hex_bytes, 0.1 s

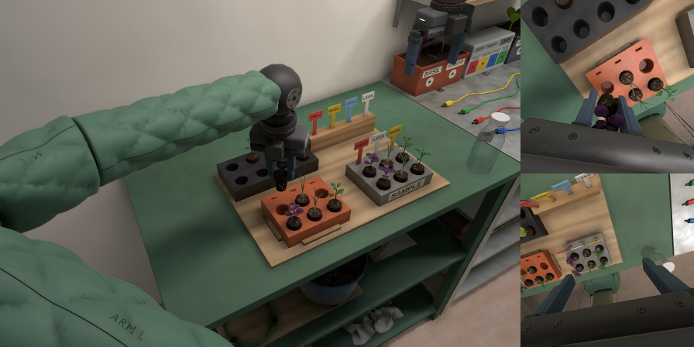R 364 371 770, 0 100 0, 93 0 38, 110. L 14 515 588, 2 100 8, 96 1 -29, 32. Camera 670, -4 66 75, 100 6 0

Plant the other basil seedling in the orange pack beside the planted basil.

8067FF8048008008000007E78098BA7F083384DB8F
